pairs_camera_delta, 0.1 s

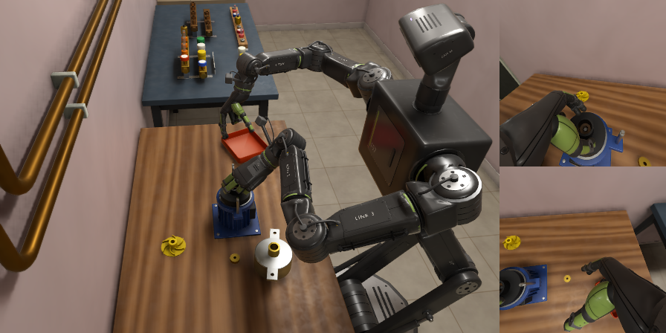R -41 -116 1322, 27 95 16, -81 14 57, 96, tips 15 -9 124, 24 101 126, 6 103 125, -10 40 66, -21 39 59. L -42 48 1186, -35 40 85, 74 -43 51, 53, tips 15 -13 124, 23 -82 126, 6 -81 125, -10 -40 66, -21 -39 60. Base. Camera 1772, 2 -75 -66

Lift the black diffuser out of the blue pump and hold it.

R: position x=+0 y=+0 z=+0 grip=-1 thumb thumb_x=+0 thumb_y=+0 thumb_z=+0 index index_x=+0 index_y=+2 index_z=+0 middle middle_x=+0 middle_y=+0 middle_z=+0 ring ring_x=+0 ring_y=+0 ring_z=+0 little little_x=+1 little_y=+0 little_z=+0 | L: position x=-1 y=+11 z=+9 grip=-8 thumb thumb_x=+0 thumb_y=-4 thumb_z=+0 index index_x=+0 index_y=+5 index_z=+0 middle middle_x=+1 middle_y=+4 middle_z=+0 little little_x=-1 little_y=+0 little_z=-1 | base forward=+0 left=+0 turn_left=+0.0
